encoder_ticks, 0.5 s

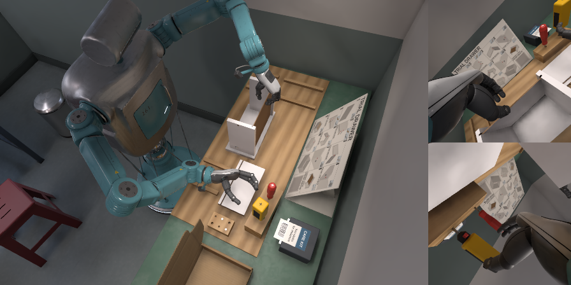R joints 93 34 -124 105 -30 -70 39, 625 -164 187, 90 -43 -3, 43 90 3, 66, tips 15 6 125, 21 87 125, 4 88 125. L joints 120 40 -106 96 -92 71 -125, 548 185 279, -20 -2 -98, -98 5 20, 20, tips 16 -29 124, 22 -64 125, 4 -63 125. Torso joints 306. Base. Camera 790 -505 1172, -32 42 -85, 89 45 -11
3103,2434,633,3241,1711,1254,2493,66,15,6,125,21,87,125,4,88,125,3416,2508,842,3143,998,2852,620,20,16,-29,124,22,-64,125,4,-63,125,306,0,0,2048

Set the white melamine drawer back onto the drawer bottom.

3103,2434,632,3245,1711,1251,2491,66,15,6,125,21,87,126,4,87,126,3421,2509,844,3144,1003,2859,618,20,15,-28,124,22,-64,125,4,-64,125,306,-2,1,2048
